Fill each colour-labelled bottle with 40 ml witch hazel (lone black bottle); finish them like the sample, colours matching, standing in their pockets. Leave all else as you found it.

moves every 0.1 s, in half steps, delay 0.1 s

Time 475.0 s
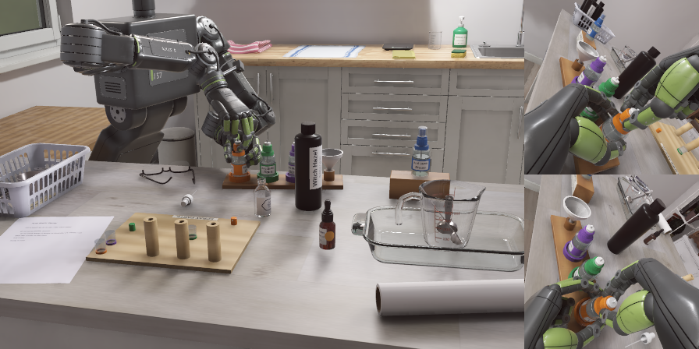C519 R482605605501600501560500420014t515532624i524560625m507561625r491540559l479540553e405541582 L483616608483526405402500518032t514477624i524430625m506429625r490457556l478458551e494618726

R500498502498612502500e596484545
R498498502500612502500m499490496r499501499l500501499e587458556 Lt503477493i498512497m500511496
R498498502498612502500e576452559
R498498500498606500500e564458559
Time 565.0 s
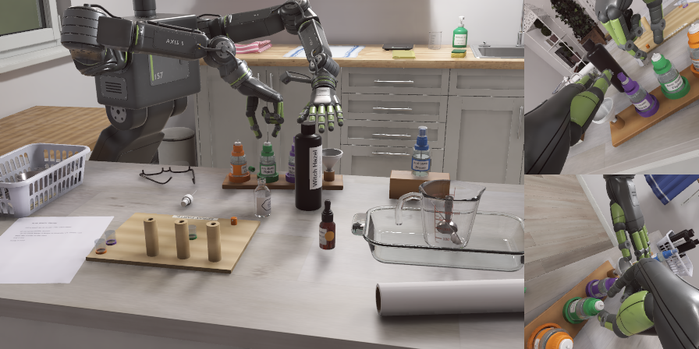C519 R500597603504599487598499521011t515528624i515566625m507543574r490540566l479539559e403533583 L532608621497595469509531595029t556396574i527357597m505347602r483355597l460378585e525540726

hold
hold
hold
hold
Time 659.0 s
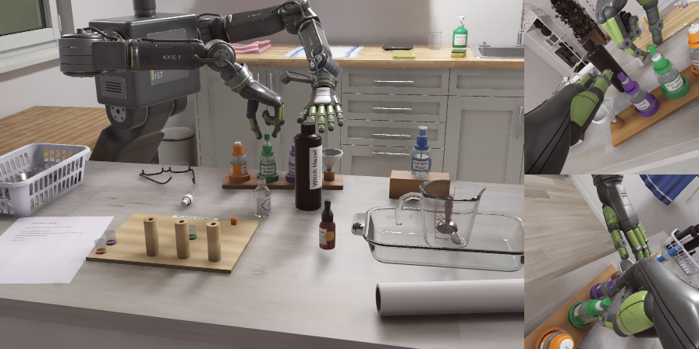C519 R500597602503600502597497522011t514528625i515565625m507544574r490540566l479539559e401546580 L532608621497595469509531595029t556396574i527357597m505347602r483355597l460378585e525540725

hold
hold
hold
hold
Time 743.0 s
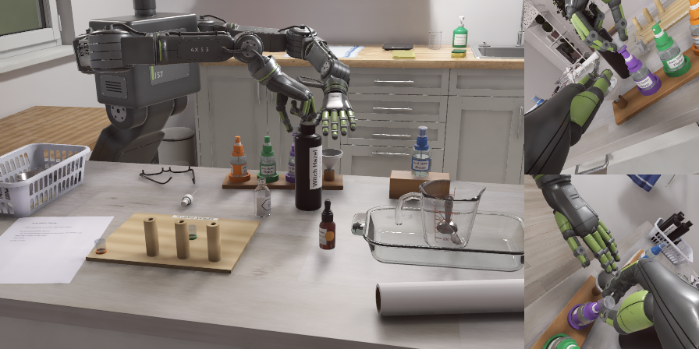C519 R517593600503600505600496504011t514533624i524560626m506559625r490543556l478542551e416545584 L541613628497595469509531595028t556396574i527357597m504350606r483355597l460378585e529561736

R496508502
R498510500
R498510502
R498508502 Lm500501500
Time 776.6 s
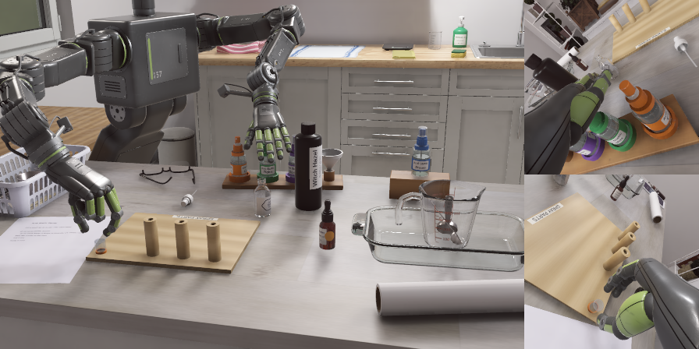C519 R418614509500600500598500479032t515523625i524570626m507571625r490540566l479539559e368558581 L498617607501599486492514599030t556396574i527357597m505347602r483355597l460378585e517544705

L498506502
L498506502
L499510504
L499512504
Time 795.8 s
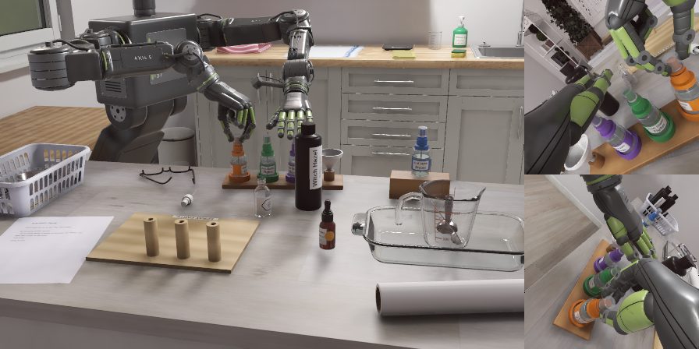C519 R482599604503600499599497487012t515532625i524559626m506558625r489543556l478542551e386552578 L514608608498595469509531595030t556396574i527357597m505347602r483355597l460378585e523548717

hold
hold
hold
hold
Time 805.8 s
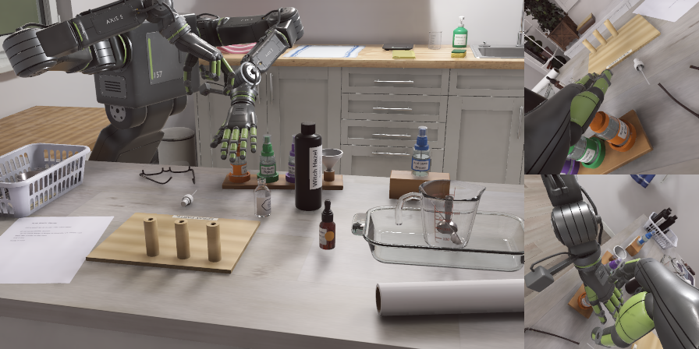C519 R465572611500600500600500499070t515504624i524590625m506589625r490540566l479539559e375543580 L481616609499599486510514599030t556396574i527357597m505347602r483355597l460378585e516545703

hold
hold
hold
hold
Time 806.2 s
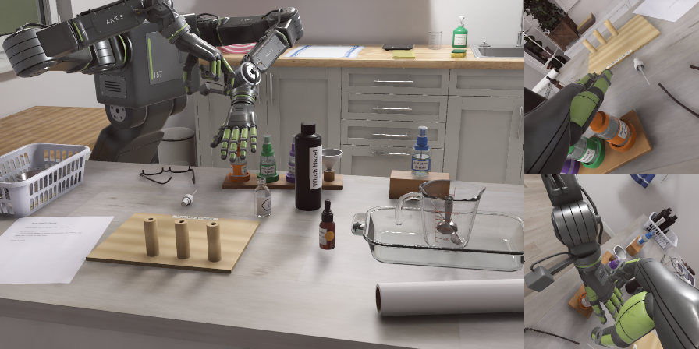C519 R465572611500600500600500499070t515504624i524590625m506589625r490540566l479539559e375543580 L481616609499599486510514599030t556396574i527357597m505347602r483355597l460378585e516545703

hold
L500500504
L500502504
L500504504
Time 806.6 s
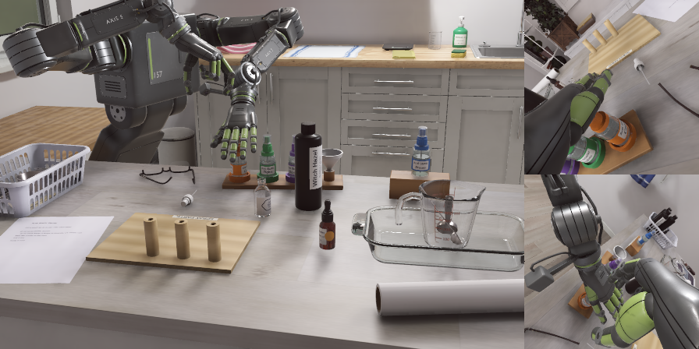C519 R465572611500600500600500499070t515504624i524590625m506589625r490540566l479539559e375543580 L481616609499599486510514599030t556396574i527357597m505347602r483355597l460378585e516545703

L500506504
L500506502e495500493
L498506502
L499508504
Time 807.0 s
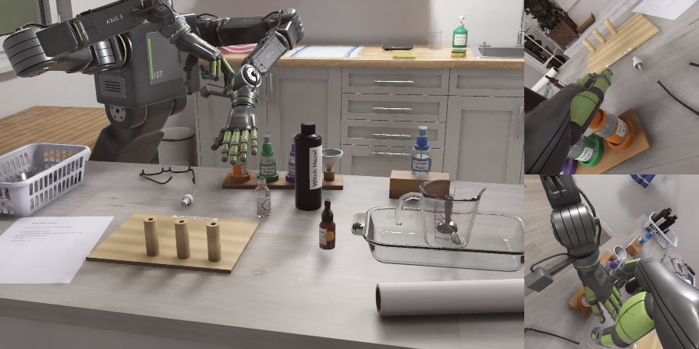C519 R465572611500600500600500499070t515504624i524590625m506589625r490540566l479539559e375543580 L481618609499599486510514599030t556396574i527357597m505347602r483355597l460378585e516546703

L499510504m499500500
L500514504
L500518504
L500520504
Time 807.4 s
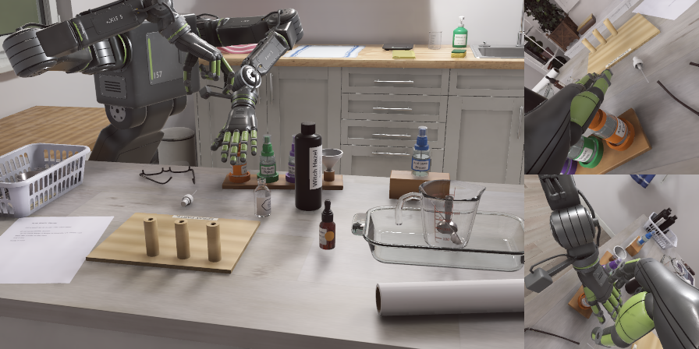C519 R465572611500600500600500499070t515504624i524590625m506589625r490540566l479539559e375544580 L481618609499599485510515598030t556396574i527357597m504347602r483355597l460378585e516546703

L500524504
L499526504
L500498502500500500500
L500498504502500500500m501500500
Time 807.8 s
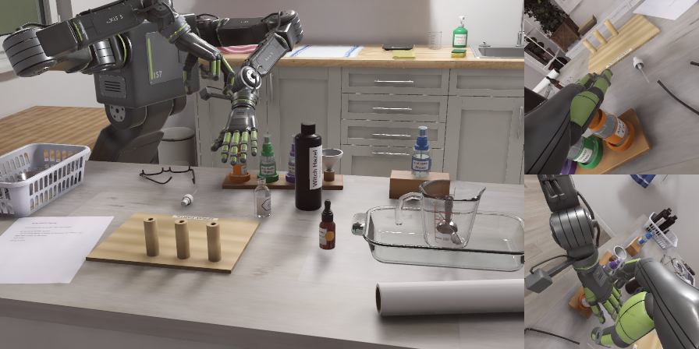C519 R465572611500600500600500500070t515504624i524590625m506589625r490540566l479539559e375544580 L481618608499599484510516598029t556396574i527357597m504347602r483355597l460378585e516547703

hold
hold
L499502506502500500500
hold
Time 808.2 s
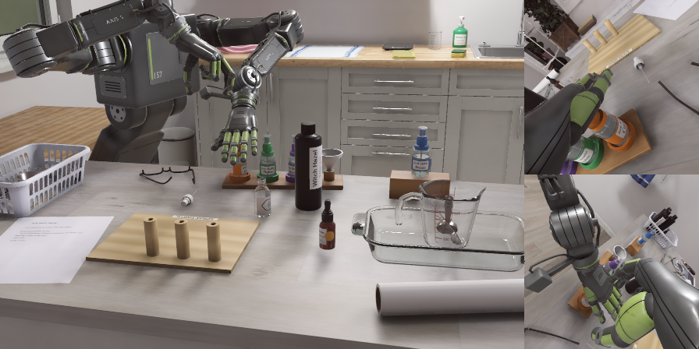C519 R465572611500600500600500499070t515504624i524590625m506589625r490540566l479539559e375544580 L481618608499599484510516598029t556396574i527357597m505347602r483355597l460378585e516547703

hold
L499496504502500502500
L499490504m499500500
L499482504
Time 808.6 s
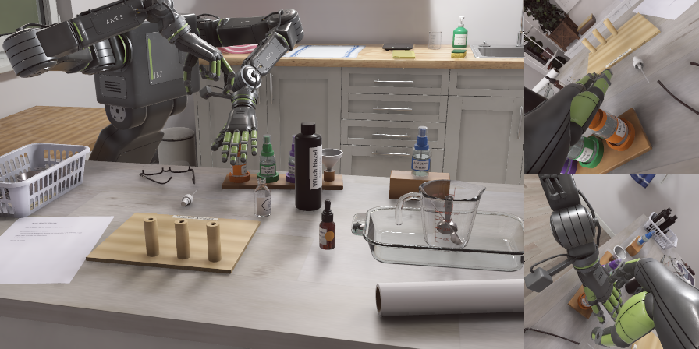C519 R465572611500600500600500499070t515504624i524590625m506589625r490540566l479539559e375544580 L481618609498599485510515598029t556396574i527357597m505347602r483355597l460378585e516546703

L499474504
L499478504
hold
hold
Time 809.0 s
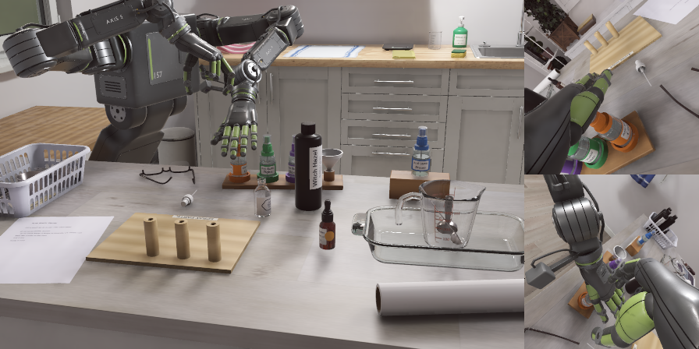C519 R465572611500600500600500499070t515504624i524590625m506589625r490540566l479539559e375544580 L481614609498599486510514598029t556396574i527357597m504347602r483355597l460378585e516544704

hold
hold
hold
hold
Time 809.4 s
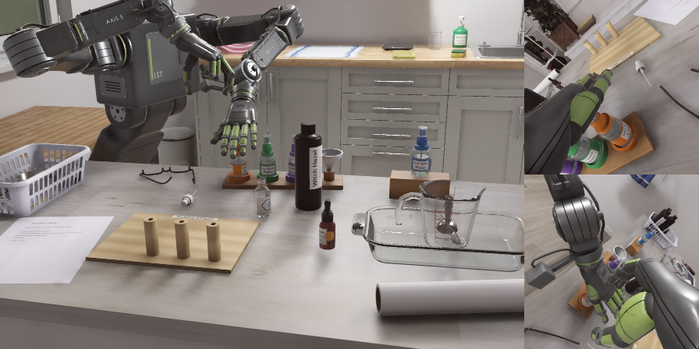C519 R465572611500600500600500499070t515504624i524590625m506589625r490540566l479539559e375544580 L481614609498599486510514598029t556396574i527357597m504347602r483355597l460378585e516543704

hold
hold
hold
hold
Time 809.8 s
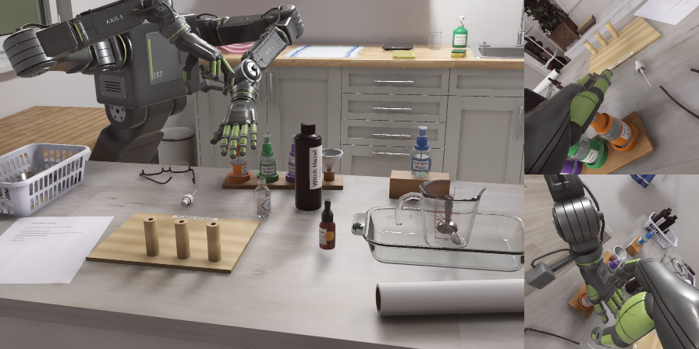C519 R465572611500600500600500499070t515504624i524590625m506589625r490540566l479539559e375544580 L481614609498599486510514598029t556396574i527357597m504347602r483355597l460378585e516544704

hold
L500486504
L502474504
L515470508
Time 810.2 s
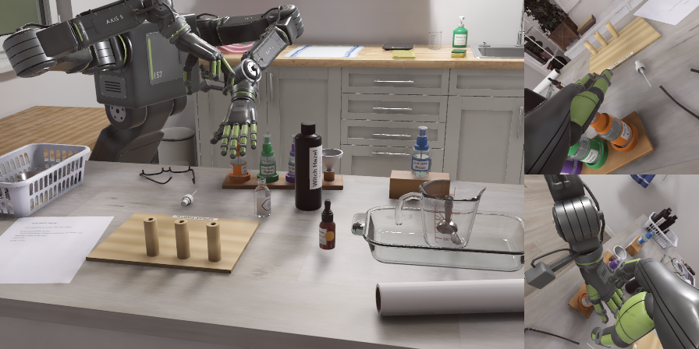C519 R465572611500600500600500499070t515504624i524590625m506589625r490540566l479539559e375544580 L481614609498599486510514599029t556396574i527357597m504347602r483355597l460378585e516543704

L532470512498500498500e506476517
L553474520496500499500
L570478526494500501500
L584482530
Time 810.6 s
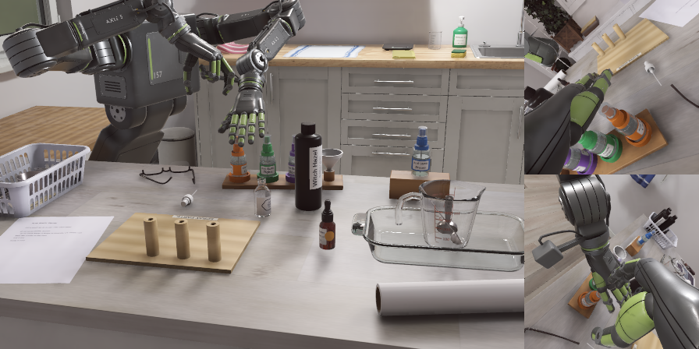C519 R465572611500600500600500499070t515504624i524590625m506589625r490540566l479539559e375543580 L488607611499599484510516598029t556396574i527357597m504347602r483355597l460378585e518538709

L592480531496498500500
L576484527494498501500
L561488521494500501500
L565488522494500501500
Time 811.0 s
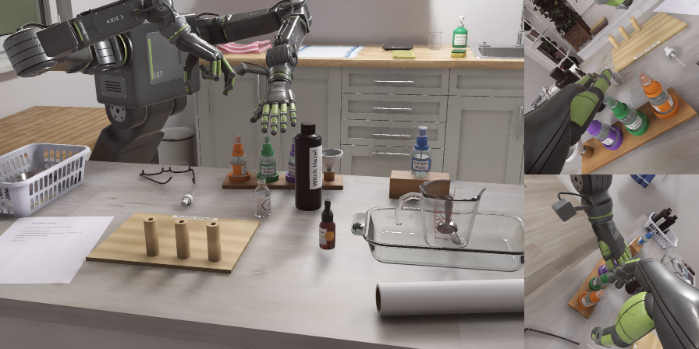C519 R465572611500600500600500499070t515504624i524590625m506589625r490540566l479539559e375543580 L506604617498598480509520598029t556396574i527357597m504347602r483355597l460378585e524539720

L578484529492500499500
L591484533490500499500
L595484533492500501500e513542543
L588484531492500501500e508536535
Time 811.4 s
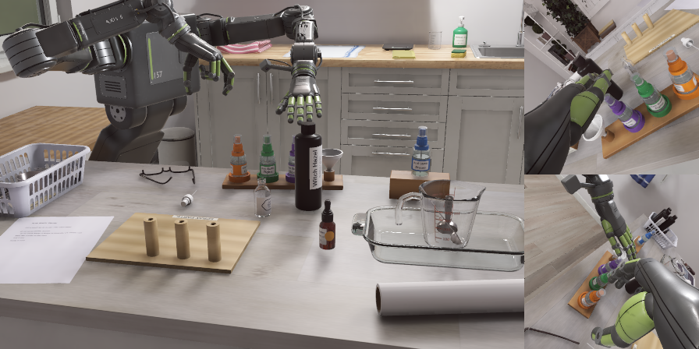C519 R465572611500600500600500499070t515504624i524590625m506589625r490540566l479539559e374544580 L522601622498597475509525596029t556396574i527357597m504347602r483355597l460378585e528547731

L576486527494500501500
L553490520496500500500
L532492512
L513496506498500498500
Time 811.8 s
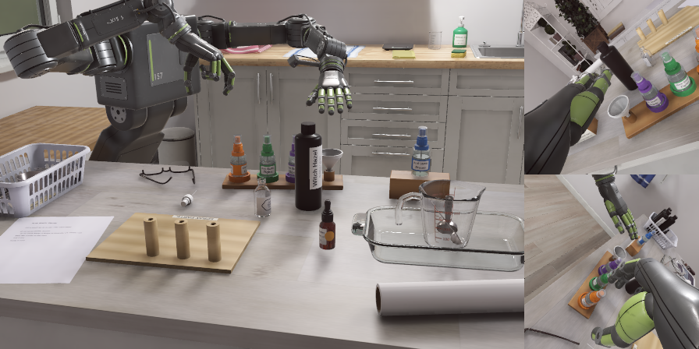C519 R465572611500600500600500499070t515504624i524590625m506589625r490540566l479539559e375544580 L539598627497595470509530595029t556396574i527357597m504347602r483355597l460378585e529554737

hold
hold
hold
hold
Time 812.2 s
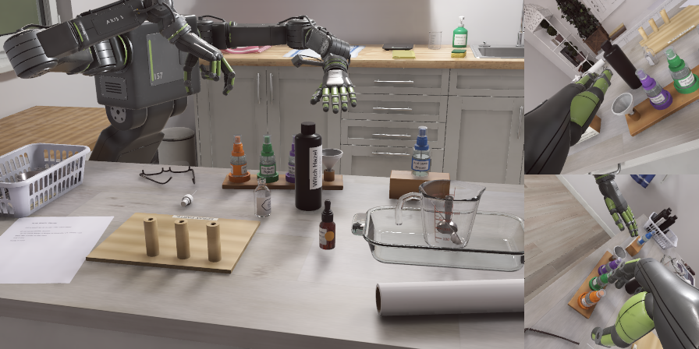C519 R465572611500600500600500499070t515504624i524590625m506589625r490540566l479539559e375544580 L541598627498595469509531595029t556396574i527357597m504347602r483355597l460378585e529554737

hold
hold
hold
hold
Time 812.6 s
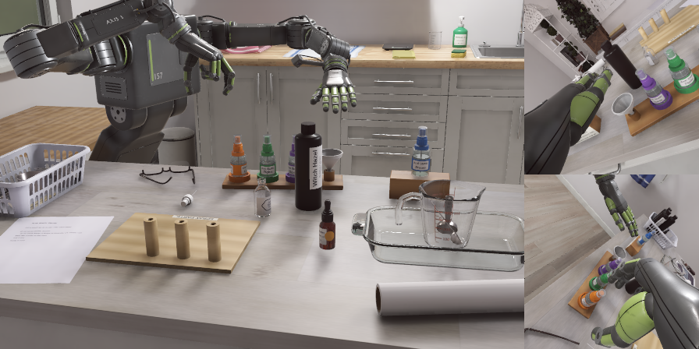C519 R465572611500600500600500499070t515504624i524590625m506589625r490540566l479539559e375544580 L541598627498595469509531595029t556396574i527357597m504347602r483355597l460378585e529554737

hold
hold
hold
hold
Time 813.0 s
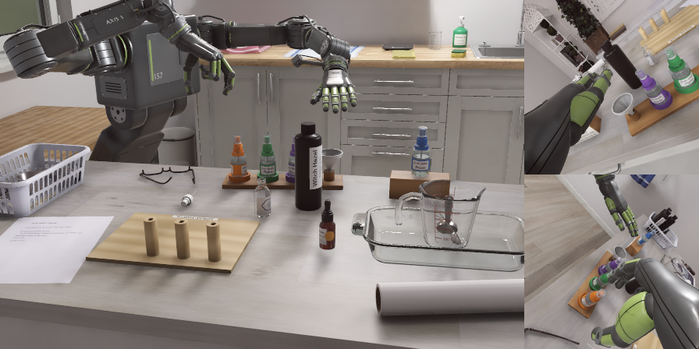C519 R465572611500600500600500499070t515504624i524590625m506589625r490540566l479539559e375544580 L541598627498595469509531595029t556396574i527357597m504347602r483355597l460378585e529554737

hold
hold
hold
hold
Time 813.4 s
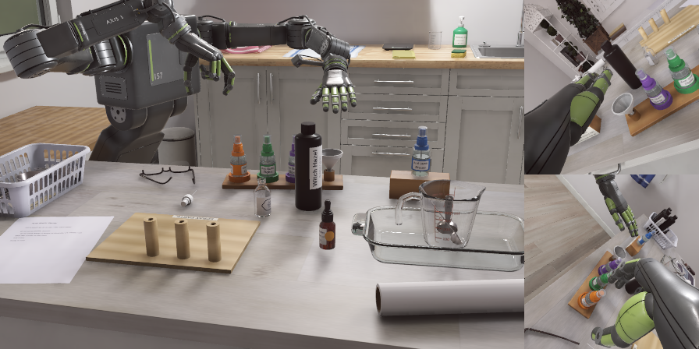C519 R465572611500600500600500499070t515504624i524590625m506589625r490540566l479539559e375544580 L541598627498595469509531595029t556396574i527357597m504347602r483355597l460378585e529554737

hold
hold
hold
hold
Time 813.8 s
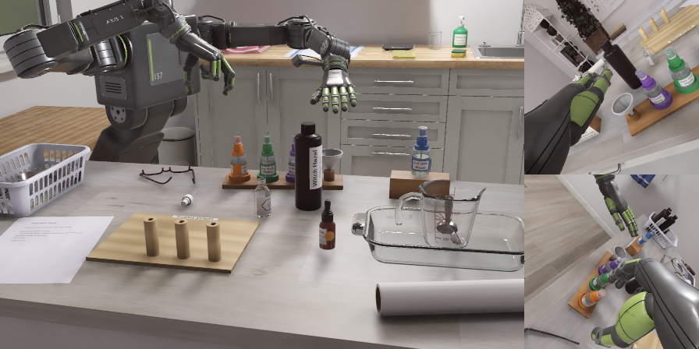C519 R465572611500600500600500499070t515504624i524590625m506589625r490540566l479539559e375544580 L541598627498595469509531595029t556396574i527357597m504347602r483355597l460378585e529554737

hold
hold
hold
hold
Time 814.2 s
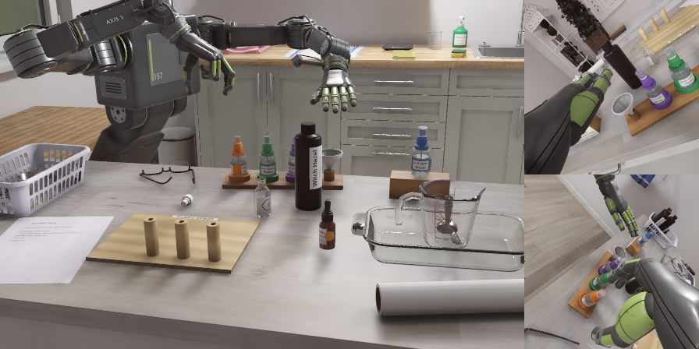C519 R465572611500600500600500499070t515504624i524590625m506589625r490540566l479539559e375544580 L541598627498595469509531595029t556396574i527357597m504347602r483355597l460378585e529554737

hold
hold
hold
hold
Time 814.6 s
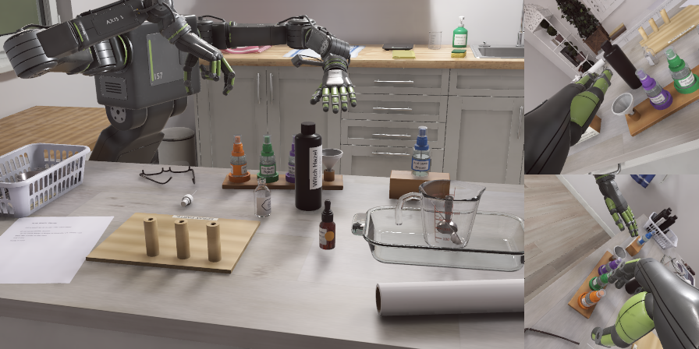C519 R465572611500600500600500499070t515504624i524590625m506589625r490540566l479539559e375544580 L541598627498595469509531595029t556396574i527357597m504347602r483355597l460378585e529554737

hold
hold
hold
hold
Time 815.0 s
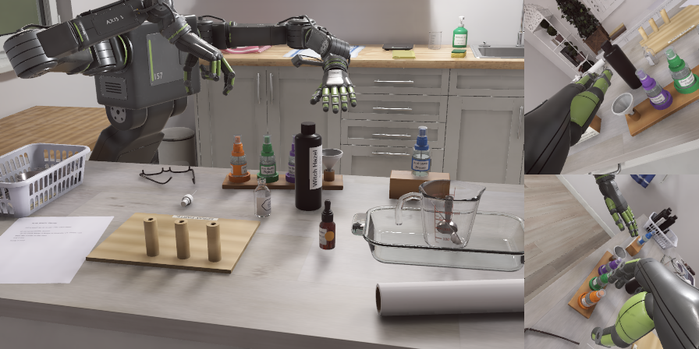C519 R465572611500600500600500499070t515504624i524590625m506589625r490540566l479539559e375544580 L541598627498595469509531595029t556396574i527357597m504347602r483355597l460378585e529554737

hold
hold
hold
hold
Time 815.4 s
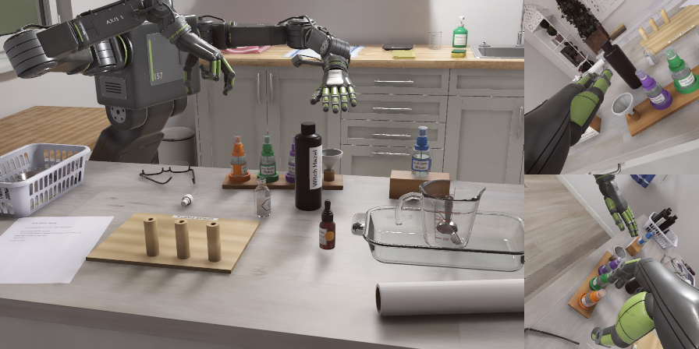C519 R465572611500600500600500499070t515504624i524590625m506589625r490540566l479539559e375544580 L541598627498595469509531595029t556396574i527357597m504347602r483355597l460378585e529554737

hold
hold
hold
hold
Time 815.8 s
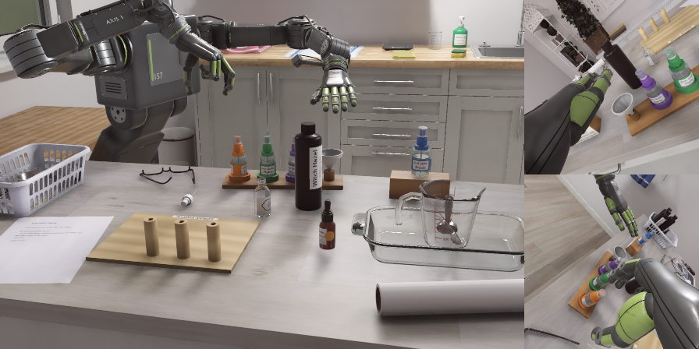C519 R465572611500600500600500499070t515504624i524590625m506589625r490540566l479539559e375544580 L541598627498595469509531595029t556396574i527357597m504347602r483355597l460378585e529554737

hold
hold
hold
hold
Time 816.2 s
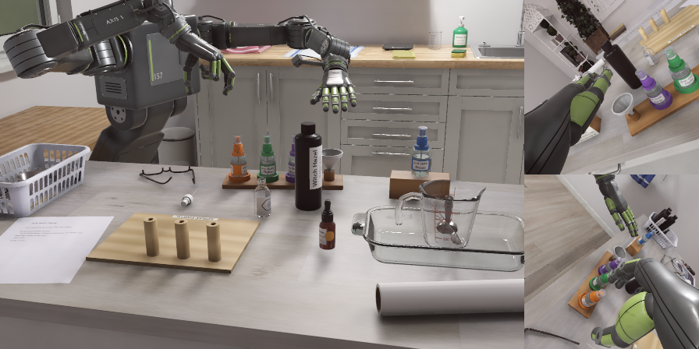C519 R465572611500600500600500499070t515504624i524590625m506589625r490540566l479539559e375544580 L541598627498595469509531595029t556396574i527357597m504347602r483355597l460378585e529554737

hold
hold
hold
hold
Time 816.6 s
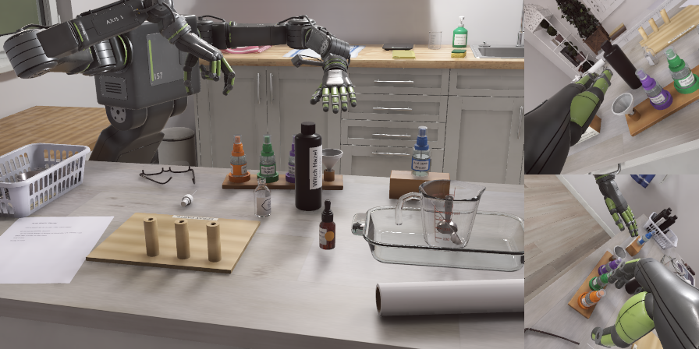C519 R465572611500600500600500499070t515504624i524590625m506589625r490540566l479539559e375544580 L541598627498595469509531595029t556396574i527357597m504347602r483355597l460378585e529554737

hold
hold
hold
hold
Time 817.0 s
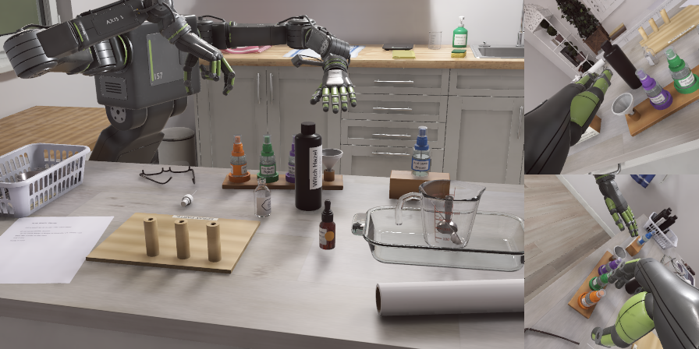C519 R465572611500600500600500499070t515504624i524590625m506589625r490540566l479539559e375544580 L541598627498595469509531595029t556396574i527357597m504347602r483355597l460378585e529554737

hold
hold
hold
hold
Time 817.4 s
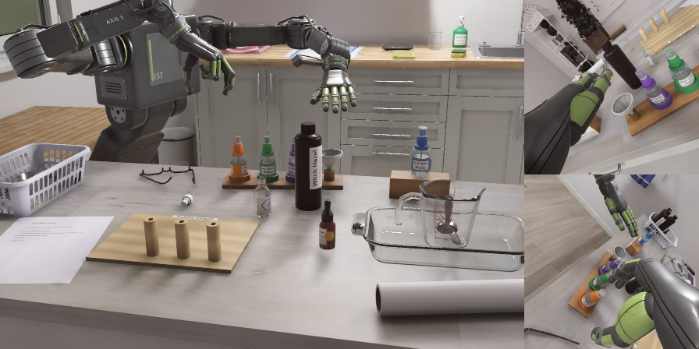C519 R465572611500600500600500499070t515504624i524590625m506589625r490540566l479539559e375544580 L541598627498595469509531595029t556396574i527357597m504347602r483355597l460378585e529554737

hold
hold
hold
hold
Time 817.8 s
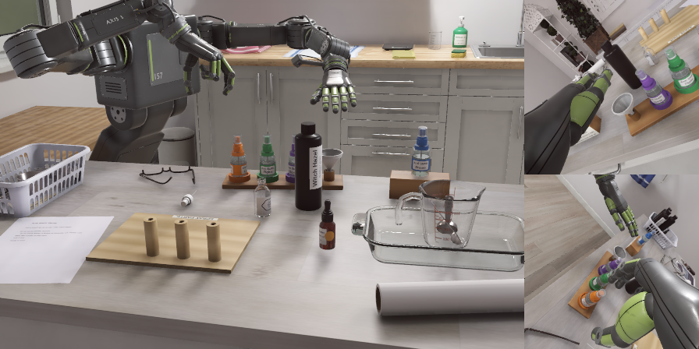C519 R465572611500600500600500499070t515504624i524590625m506589625r490540566l479539559e375544580 L541598627498595469509531595029t556396574i527357597m504347602r483355597l460378585e529554737

hold
hold
hold
hold
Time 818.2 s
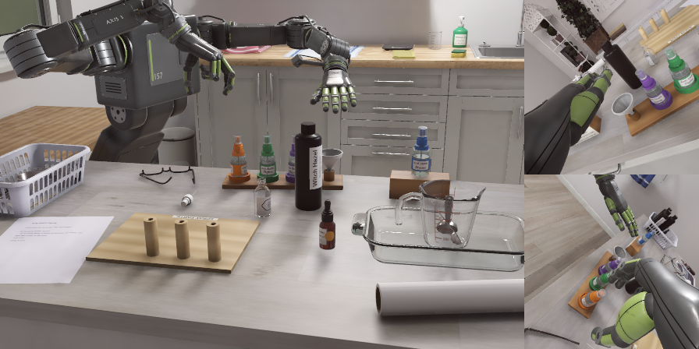C519 R465572611500600500600500499070t515504624i524590625m506589625r490540566l479539559e375544580 L541598627498595469509531595029t556396574i527357597m504347602r483355597l460378585e529554737

hold
hold
hold
hold
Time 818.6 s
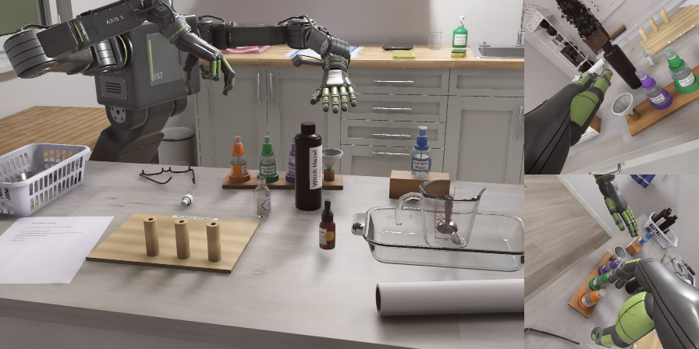C519 R465572611500600500600500499070t515504624i524590625m506589625r490540566l479539559e375544580 L541598627498595469509531595029t556396574i527357597m504347602r483355597l460378585e529554737

hold
hold
hold
hold
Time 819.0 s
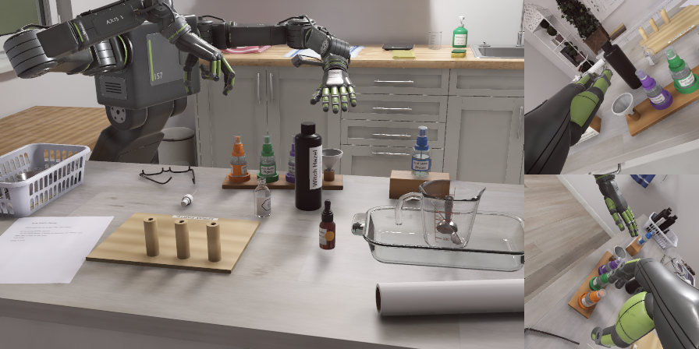C519 R465572611500600500600500499070t515504624i524590625m506589625r490540566l479539559e375544580 L541598627498595469509531595029t556396574i527357597m504347602r483355597l460378585e529554737

hold
hold
hold
hold
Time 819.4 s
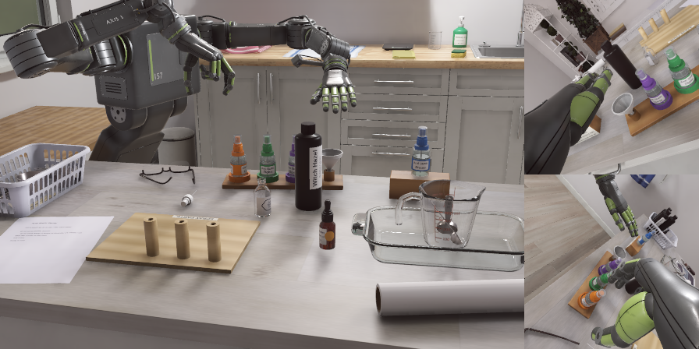C519 R465572611500600500600500499070t515504624i524590625m506589625r490540566l479539559e375544580 L541598627498595469509531595029t556396574i527357597m504347602r483355597l460378585e529554737

hold
hold
hold
hold
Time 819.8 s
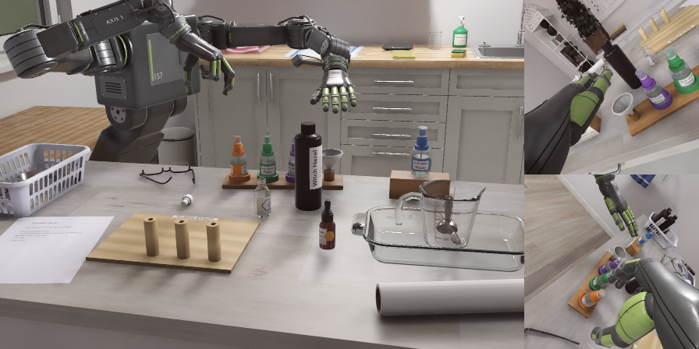C519 R465572611500600500600500499070t515504624i524590625m506589625r490540566l479539559e375544580 L541598627498595469509531595029t556396574i527357597m504347602r483355597l460378585e529554737

hold
hold
hold
hold
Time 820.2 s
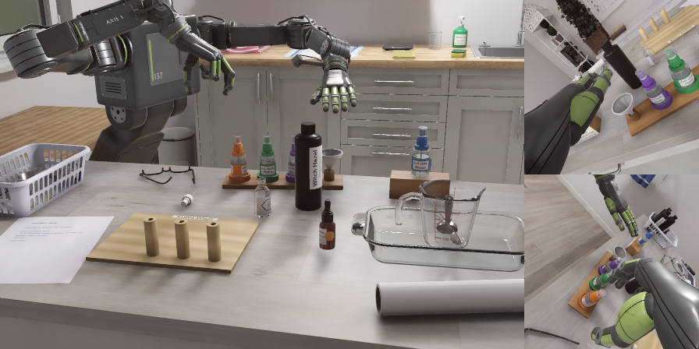C519 R465572611500600500600500499070t515504624i524590625m506589625r490540566l479539559e375544580 L541598627498595469509531595029t556396574i527357597m504347602r483355597l460378585e529554737

hold
hold
hold
hold
